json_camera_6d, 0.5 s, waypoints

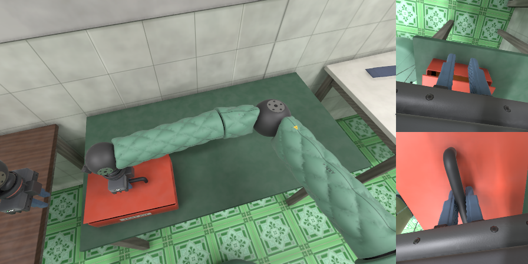R -249 184 708, 3 54 84, -21 -82 54, 13. L -489 214 627, 2 55 84, -21 -81 54, 22. Base. Camera 801, -3 -55 -84
{"right": {"position": [-0.249, 0.184, 0.708], "rotation": [-0.978, 0.188, -0.090, -0.206, -0.817, 0.538], "gripper": 0.013}, "left": {"position": [-0.489, 0.214, 0.627], "rotation": [-0.978, 0.186, -0.094, -0.207, -0.815, 0.542], "gripper": 0.022}, "base": [0.000, 0.000, 0.000]}

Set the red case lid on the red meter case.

{"right": {"position": [-0.248, 0.195, 0.724], "rotation": [-0.978, 0.186, -0.091, -0.206, -0.822, 0.532], "gripper": 0.000}, "left": {"position": [-0.489, 0.215, 0.627], "rotation": [-0.978, 0.185, -0.095, -0.207, -0.815, 0.541], "gripper": 0.022}, "base": [0.000, 0.000, 0.000]}
